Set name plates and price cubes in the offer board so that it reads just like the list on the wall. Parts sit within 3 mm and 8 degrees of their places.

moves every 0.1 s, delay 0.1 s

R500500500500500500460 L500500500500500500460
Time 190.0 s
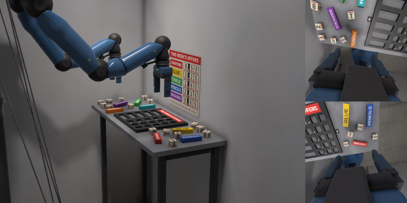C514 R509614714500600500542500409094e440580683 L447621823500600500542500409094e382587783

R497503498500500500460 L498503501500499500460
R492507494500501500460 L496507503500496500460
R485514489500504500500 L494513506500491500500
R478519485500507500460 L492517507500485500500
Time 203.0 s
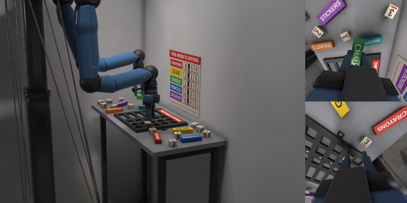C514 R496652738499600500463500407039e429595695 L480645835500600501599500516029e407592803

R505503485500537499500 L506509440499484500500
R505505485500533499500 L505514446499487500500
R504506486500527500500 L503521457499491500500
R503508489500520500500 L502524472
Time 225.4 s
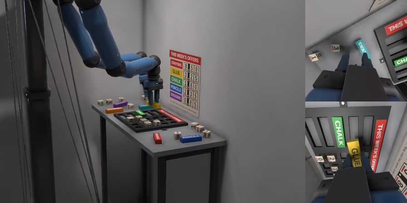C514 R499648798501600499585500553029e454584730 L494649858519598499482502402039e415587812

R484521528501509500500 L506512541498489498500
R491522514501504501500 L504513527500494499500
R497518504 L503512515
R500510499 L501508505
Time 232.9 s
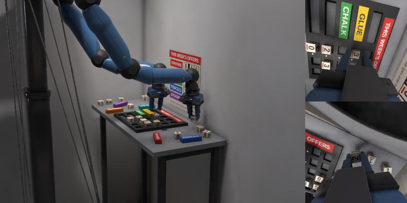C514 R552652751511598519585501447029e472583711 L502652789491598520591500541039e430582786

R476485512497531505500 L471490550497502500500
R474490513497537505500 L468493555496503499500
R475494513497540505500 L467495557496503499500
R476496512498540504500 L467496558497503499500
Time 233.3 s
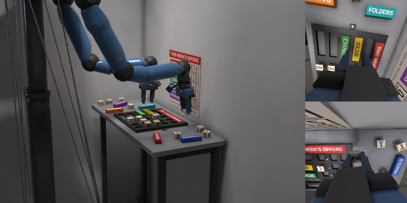C514 R541646757511599509550503413029e465586713 L490647811493599515592500538039e416589794

R476497511498541502500 L468498557497503499500
R476499510497541501500 L468499557497503499500
R477499511497541500500 L467501558497503499500
R476501512497541499500 L467503558497504499500
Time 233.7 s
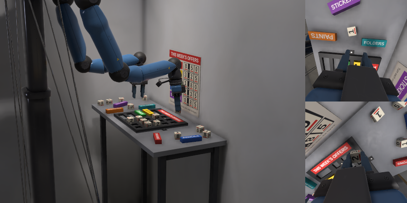C514 R531645761511599499490500400029e460587716 L477646836496599510594501534039e406592800

R475502512497541498500 L467504558497504499500
R475503511497540497500 L468505557497503499500
R475506511498539496500 L468507557497503499500
R475509511498538495500 L469509555497503499500
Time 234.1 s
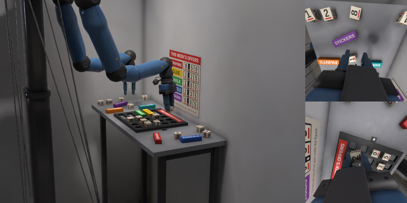C514 R520646767510599488434497425029e456587719 L463648861498600504596501529039e402592807

R477514511498531496500 L473513549498502499500
R480518510499521497500 L478515540499501499500
R488520506499511498500 L485516527
R496519501 L491514515
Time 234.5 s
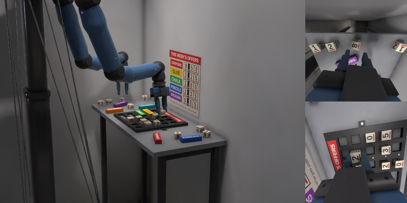C514 R510653772509598481410500457029e453587722 L452654881500600500597500526039e403590817

R500511500 L496508505
R500503499501500500500 L499502501
L500500500500500500500
hold
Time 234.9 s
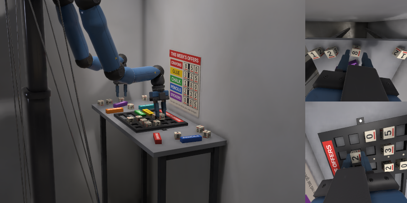C514 R510657772509598481409500458029e453587723 L451657883500600501597500526039e403589819

hold
R500503501 L500503501
R500506501 L501507501
R500507500 L500511501
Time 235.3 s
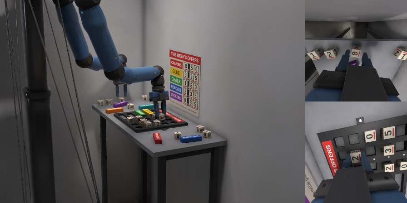C514 R510658772509598480409500458029e453587723 L451658884500600500597500526039e404589819

R500508500 L500513500
R500507500 L500511499
R500505501500500500500 L500508500
hold
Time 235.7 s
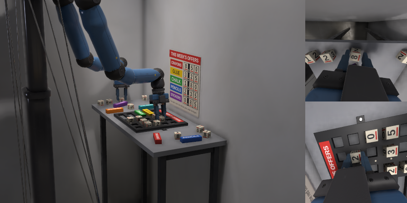C514 R510661772509598480409500458029e454587724 L451663884500600500597500526039e404588820

hold
R500500500
hold
R500500500500500500510 L500500499500500500485
hold
L500500500
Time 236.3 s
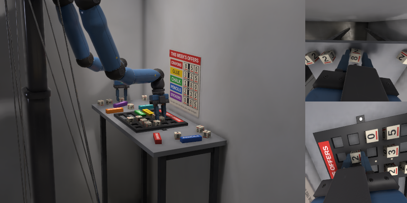C514 R510662772509598480409500458029e454586724 L451664884500600500597500526039e405588821

hold
hold
hold
R499499500 L500498500
R499495500 L500492500
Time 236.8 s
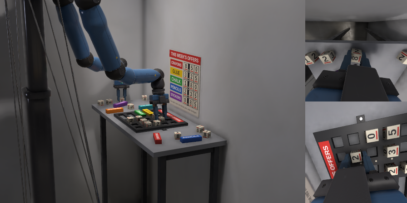C514 R510662772509598480409500458039e454586724 L451664884500600500597500526029e405588821

R500489500 L500485499
R500482500 L501476497
R502478498 L504469493500502500500
R509479491499499499500 L512471483500509500500
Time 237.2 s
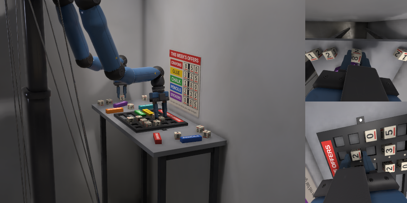C514 R510657772509598480409500458039e454587724 L451658883500600501597500526029e404589819

R517481482498498498500 L520477472499517500500
R524486475496495496500 L525483465499525501500
R529490471495493494500 L526487464500531500500
R532493469494491492500 L526491464500534500500
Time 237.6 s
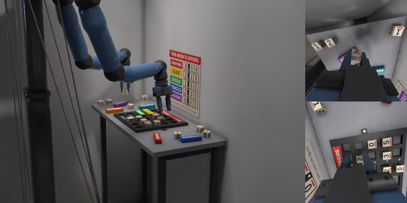C514 R517649765513597478411502454039e454588720 L459647872500600500600500502029e404590814

R533495468492490492500 L525493465499535500500
R532497468491490492500 L524494466499536500500
R532498468491491491500 L524496466499536500500
R533499468491491491500 L525497466500536500500
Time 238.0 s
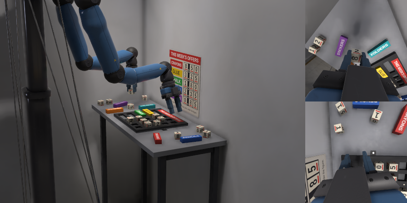C514 R531647751528591470419505442039e454589716 L470644857500600500587500450029e406591809

R534501467490491492500 L525497466500536500500
R534503467490491492500 L524498466499536500500
R533504468490491492500 L524499466499537500500
R531505469490492493500 L524500466500537500500
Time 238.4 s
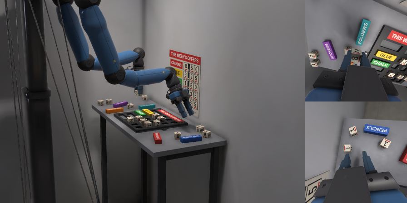C514 R545647736543582462428505430039e455589713 L480643841499600500547501412029e409590805

R530507471491493494500 L524500466500536499500
R526509475493494495500 L524501467499536499500
R520511480495496496500 L524501467499536500500
R513512487 L524502466500536500500
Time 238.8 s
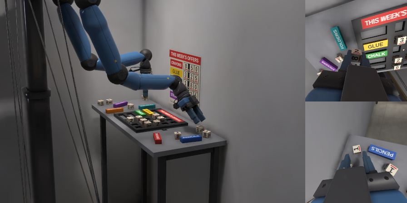C514 R558650723553573457437501423039e459589711 L491643826500600500493500400029e414589802

R507511493 L525503465500536500500
R503506497 L524505465499536500500
L525506465499535500500
L526508464500534499500
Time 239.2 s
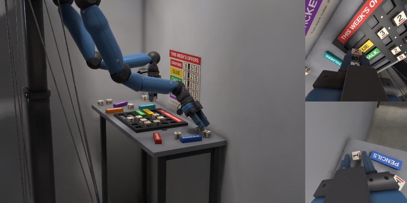C514 R562655719555571456438500422039e462587711 L501645811499600500441500419029e422586798

L526510464500531499500
L523516467499523499500
L519521473499515500500
L511522484500507500500
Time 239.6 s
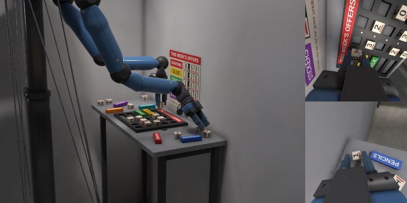C514 R562655719555571456438500422039e462587711 L512650795500600500412500453029e433581794

L504519495500502499500
L500511500
L499503501
hold
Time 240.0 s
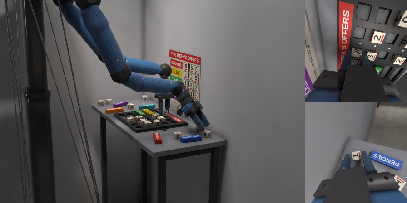C514 R562655719555571456438500422039e462588711 L515658791500600500409500459029e438577792

hold
R500505500499499500500 L500503499500499500500
R500510500 L501506499
R501515501 L501508499
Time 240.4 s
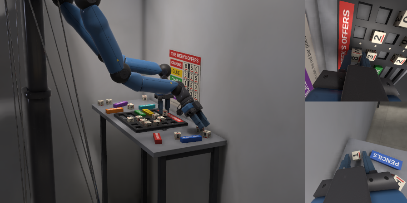C514 R562656719555571456438500422039e462587711 L515658791500600500409500458029e438577792

R500518501 L500508500
R500515500 L500506500
R499510500 L500505500
R500505500
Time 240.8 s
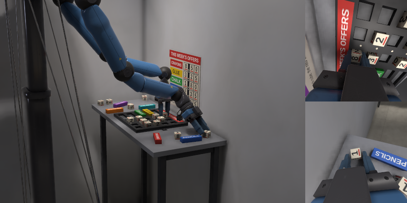C514 R562663719556570456438500421039e465586713 L515662791500600500409500458029e440576792

R500501500
hold
hold
R500500500500500500485 L500500500500500500510
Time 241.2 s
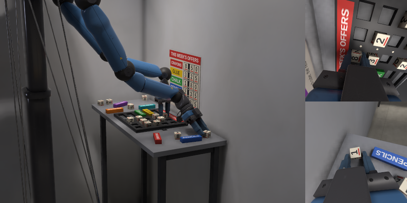C514 R562664719556571456438500421039e466585713 L515663790500600500409500458029e440575792

hold
hold
hold
hold
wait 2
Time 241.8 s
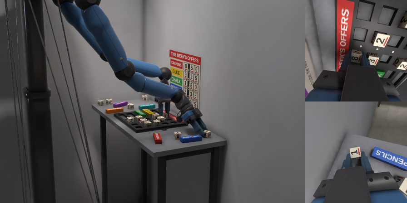C514 R562664719556571456438500421029e466585713 L515663790500600500409500458029e440575792

hold
R500498500 L500498500
R500493500 L500493500
R499486500 L499486501
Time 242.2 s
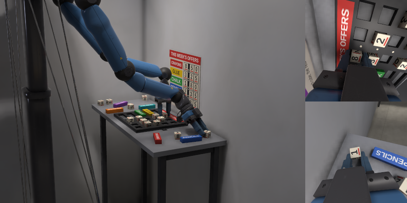C514 R562664719556571456438500421029e466585713 L515662790500600500409500458039e440575792

R498477501 L495478504500499500500
R497471504501500500500 L491474509500498500500
R491471512505501503500 L482479518500491501500
R483476521510502506500 L474486526500482501500
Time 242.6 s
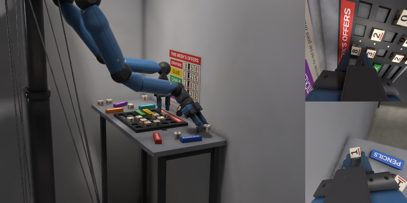C514 R562655720556571457438500421029e461588711 L514654792500600500410500457039e435579793

R479482528515503509500 L469491532500475500500
R478486531519504512500 L467494535500471500500
R478489531522505515500 L467496535500468501500
R478492530523505516500 L468497534500467501500
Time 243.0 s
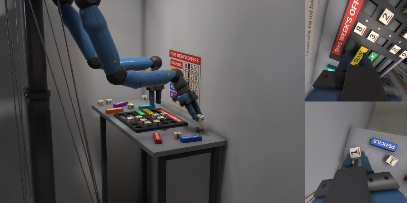C514 R553646731545585472435509425029e457589710 L501649806500600500430500429039e422587797

R479495530523505516500 L468498533500467500500
R479496530523506517500 L468499533500468500500
R479497530523506518500 L468500533500468501500
R479498530522506518500 L468500534500467501500
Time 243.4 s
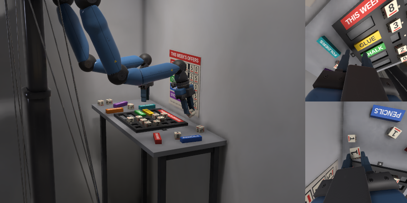C514 R544643745522598501426517435029e459589709 L487648821501600499473500404039e410591800

R478500529522506518500 L468501534500467500500
R478501529521506519500 L468502533501468500500
R479502529520506520500 L468503533501468501500
R479504529520505520500 L468504534500468501500
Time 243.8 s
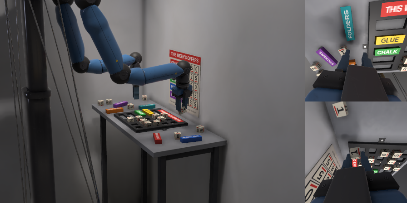C514 R535643758498595532416516448029e462588708 L474648836501600499522499403039e401593801

R479507530519505520500 L468506534500469500500
R479510530517504519500 L468508533500471500500
R481515526513503514500 L470509531501475501500
R484521521508503509500 L474511527501481501500
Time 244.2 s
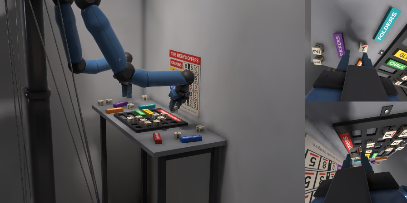C514 R526646771475578558410504456029e467586709 L460651851501600499565499424039e396594802

R491522512 L482513519500490500500
R497519504501501501500 L489513511500497500500
R500510500 L495508505
R500503499500500500500
